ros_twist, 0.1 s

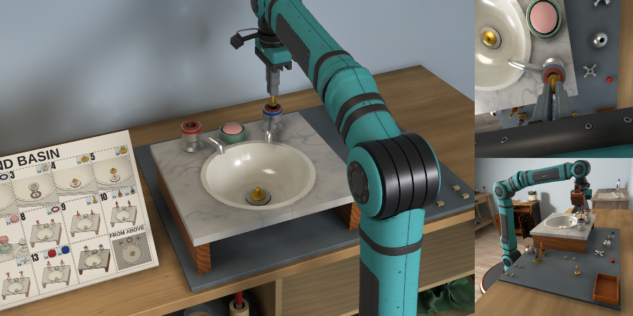R 692 32 241, 0 0 -100, 99 11 0, 6. Camera -496 402 924, 79 -18 -58, -25 -97 -3

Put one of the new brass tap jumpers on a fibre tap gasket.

twist: {linear: {x: 0.000, y: 0.001, z: -0.010}, angular: {x: 0.00, y: 0.00, z: 0.00}}
gripper: {position: 0.000}
